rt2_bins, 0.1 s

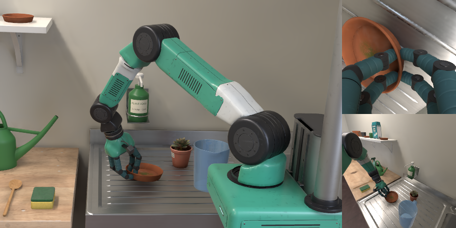R 343 -450 45, -35 -20 -92, 80 45 -40, 0, tips 18 -8 146, 18 8 146, -18 7 146, -18 -8 147. Camera 450 1277 752, -13 -95 -28, -99 12 5

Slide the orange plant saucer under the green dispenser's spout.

0 129 112 128 128 128 128 255 128 130 127 128 126 126 128 126 126 128 130 126
